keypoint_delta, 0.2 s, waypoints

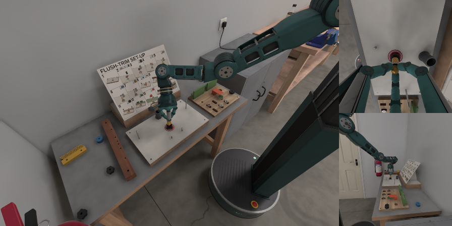R -34 612 551, 0 100 0, -13 0 99, 14, tips 0 -16 152, 12 7 152, -14 8 153. Base. Camera 709, -3 72 69, 100 5 0

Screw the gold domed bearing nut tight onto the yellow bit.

R501501501488500514511500485t500510495i487493493m514492492 B500500500
